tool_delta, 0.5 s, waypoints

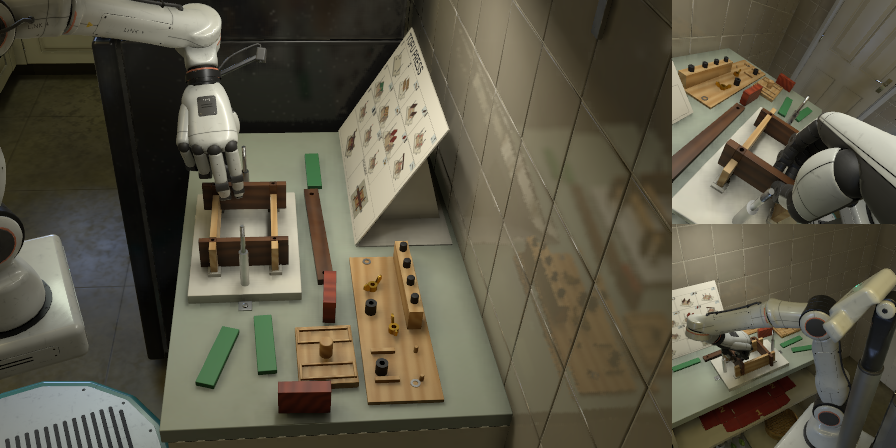R -171 853 1180, 11 99 -2, 12 -3 -99, 6, tips 23 58 174, 33 86 177, 9 85 177, -14 61 79, -31 60 72. Base. Camera 950, 2 62 78, 100 -3 0

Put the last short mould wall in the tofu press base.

R498500515495499499494t502522491i498488496m499488495r500500500l501500500 B500500500
